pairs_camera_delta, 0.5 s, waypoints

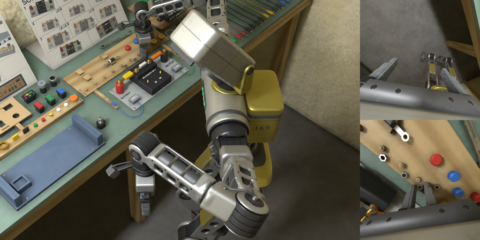R -155 -284 2055, -4 65 76, -25 -74 62, 21. L -93 198 1350, -4 64 76, -5 -77 64, 110. Base. Camera 2279, 4 -64 -76

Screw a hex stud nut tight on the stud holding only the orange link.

R: position x=+0 y=+0 z=+0 rotation rx=+0.0 ry=+0.3 rz=+0.4 grip=-21
